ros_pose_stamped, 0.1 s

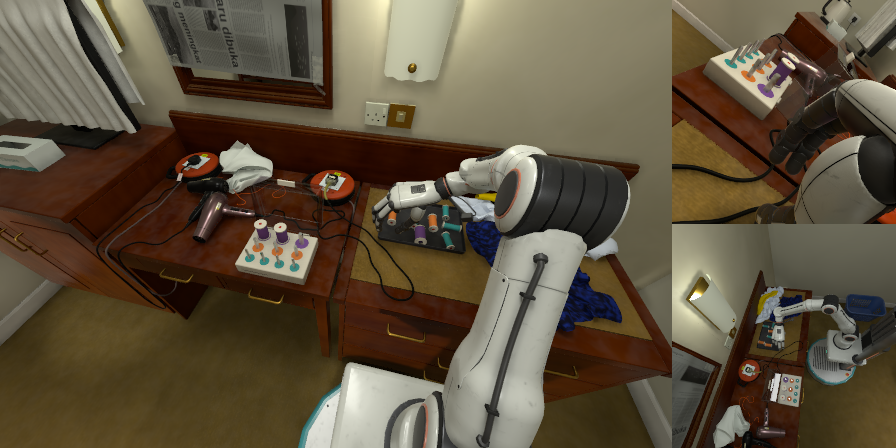R 603 122 113, -1 26 -96, -11 96 26, 44, tips 21 34 177, 34 99 178, 9 99 178, -14 57 94, -31 55 84. Base. Head 13 48. Camera 19 174 747, 65 15 -74, 22 -98 0
pose: {position: {x: 0.6028, y: 0.1224, z: 0.1130}, orientation: {x: -0.054, y: 0.990, z: 0.133, w: 0.000}}
gripper: {position: 0.0438}
thumb: {thumb_x: 0.0213, thumb_y: 0.0340, thumb_z: 0.1767}
index: {index_x: 0.0340, index_y: 0.0990, index_z: 0.1781}
middle: {middle_x: 0.0093, middle_y: 0.0994, middle_z: 0.1780}
ring: {ring_x: -0.0142, ring_y: 0.0574, ring_z: 0.0936}
little: {little_x: -0.0306, little_y: 0.0551, little_z: 0.0844}
base: {forward: 0.0000, left: 0.0000, turn_left: 0.000}
head: {pan: 0.221, tilt: 0.836}

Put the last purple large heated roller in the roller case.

pose: {position: {x: 0.6409, y: 0.0659, z: 0.1015}, orientation: {x: -0.045, y: 0.996, z: 0.074, w: -0.038}}
gripper: {position: 0.0435}
thumb: {thumb_x: 0.0214, thumb_y: 0.0339, thumb_z: 0.1767}
middle: {middle_x: 0.0093, middle_y: 0.0993, middle_z: 0.1779}
little: {little_x: -0.0303, little_y: 0.0551, little_z: 0.0844}
base: {forward: 0.0001, left: -0.0002, turn_left: 0.000}
